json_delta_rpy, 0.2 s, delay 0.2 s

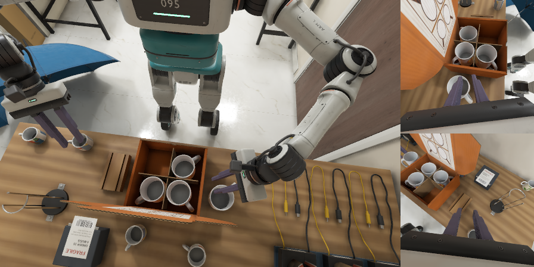R 483 -268 1000, 45 22 -87, 45 -89 0, 35. L 556 181 924, 13 -46 -88, -96 -27 0, 28. Base. Camera 629 123 1559, -35 -2 -94, -11 99 2

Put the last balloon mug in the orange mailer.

{"left": {"rotation": {"roll": 0.0, "pitch": 0.2, "yaw": 0.2}}}
